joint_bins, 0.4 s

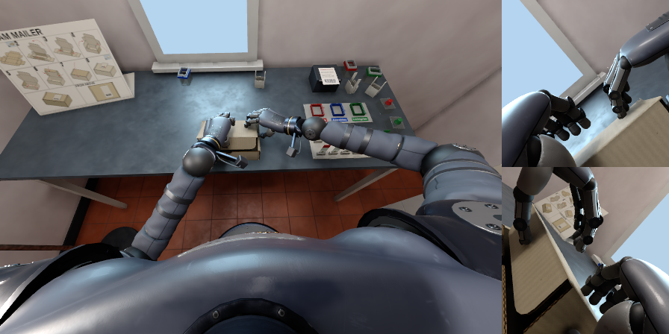R joints 43 51 -74 104 73 -8 -17, 512 -69 856, 30 44 -85, 47 70 53, 41, tips 17 24 123, 20 83 125, 4 79 125, -13 74 122, -28 76 109. L joints 4 13 -37 124 -12 -59 26, 483 25 894, 44 -15 -88, -84 28 -47, 58, tips 14 -10 124, 21 -83 125, 4 -83 125, -13 -83 122, -27 -85 109. Torso joints 707. Base. Camera 108 -7 1397, 43 -5 -90, -12 -99 0

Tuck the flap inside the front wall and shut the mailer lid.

128 127 128 127 128 128 128 134 128 128 128 128 128 128 128 128 128 128 128 128 128 128 128 131 131 128 124 136 128 126 110 128 128 128 128 128 128 128 128 128 128 128 128 128 128 128 128 128 128 128
